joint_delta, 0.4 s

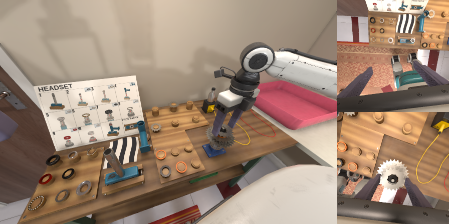R joints 127 87 -111 128 101 -102 42, 314 -371 140, 0 -1 -100, -1 -100 1, 77. L joints 153 36 -104 101 -36 105 -114, 304 154 385, 0 0 -100, 0 -100 0, 128. Torso joints 307. Base. Camera 146 -39 474, 68 -35 -64, -46 -89 0

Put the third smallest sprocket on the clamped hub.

R478508489508476523497492 B500500500
